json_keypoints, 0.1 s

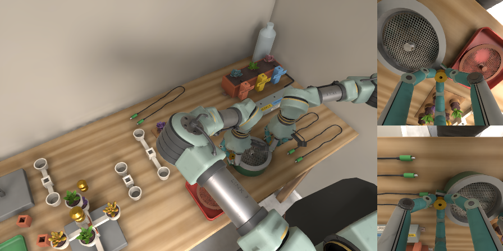R 461 -80 74, 0 0 -100, 37 93 0, 20, tips 0 -18 146, 15 9 146, -15 10 146. L 474 88 76, 0 0 -100, -94 35 0, 19, tips 0 20 146, 15 -9 146, -14 -8 146. Base. Camera 94 461 918, 54 -27 -80, -41 -91 3
{"right": {"points": [460.7, -80.4, 193.9, 453.5, -98.7, 73.9, 468.1, -61.7, 73.9], "thumb": [0.0, -17.6, 145.9], "index": [14.8, 9.4, 146.2], "middle": [-15.4, 10.3, 146.2]}, "left": {"points": [473.0, 87.8, 195.6, 455.0, 94.8, 75.5, 492.0, 80.9, 75.7], "thumb": [0.0, 19.8, 146.1], "index": [14.8, -8.7, 145.9], "middle": [-13.9, -8.4, 146.4]}, "base": [0.0, 0.0, 0.000]}

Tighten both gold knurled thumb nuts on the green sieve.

{"right": {"points": [461.2, -79.8, 194.6, 457.2, -92.3, 74.6, 465.1, -67.1, 74.6], "thumb": [0.0, -18.6, 145.9], "index": [15.8, 9.4, 146.2], "middle": [-16.4, 10.3, 146.2]}, "left": {"points": [472.9, 87.4, 196.3, 455.3, 92.8, 76.3, 491.4, 82.1, 76.4], "thumb": [0.0, 20.8, 146.1], "index": [15.8, -8.7, 145.9], "middle": [-14.9, -8.4, 146.4]}, "base": [0.0, 0.1, 0.000]}
